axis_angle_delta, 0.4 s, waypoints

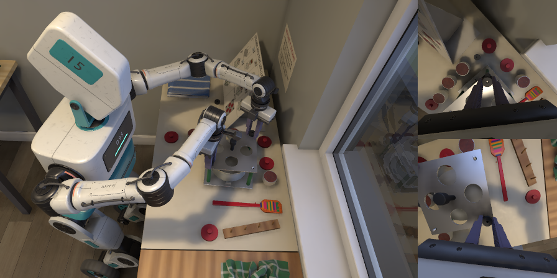R 435 116 152, 0 0 -100, -16 -99 0, 28. L 566 305 151, 0 0 -100, 92 -39 0, 26. Base. Camera 558 -571 1172, -12 61 -78, 97 25 5

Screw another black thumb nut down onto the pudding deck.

right position: 0.0 -0.1 0.0; rotation: -0.01 0.00 -1.00 52.3; gripper: 0.0
left position: 0.1 0.1 0.0; rotation: 0.00 0.00 -1.00 52.0; gripper: 0.0
base: 0.0 0.0 -0.1
